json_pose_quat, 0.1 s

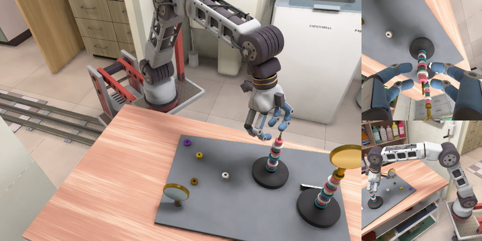R 978 -67 1030, 31 -3 -95, 11 99 0, 33, tips 18 -24 131, 18 25 131, -18 24 130, -18 -24 130. Base. Camera 1229 -546 1607, -57 41 -71, 64 76 -7
{"arm": {"position": [0.978, -0.067, 1.030], "rotation": [0.156, 0.054, 0.986, -0.007], "gripper": 0.033, "thumb": [0.018, -0.024, 0.131], "index": [0.018, 0.025, 0.131], "middle": [-0.018, 0.024, 0.130], "ring": [-0.018, -0.024, 0.130]}, "base": [0.000, 0.000, 0.000]}

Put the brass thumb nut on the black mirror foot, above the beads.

{"arm": {"position": [0.938, -0.087, 1.022], "rotation": [0.117, 0.103, 0.988, -0.002], "index": [0.018, 0.024, 0.130], "middle": [-0.018, 0.025, 0.130]}}
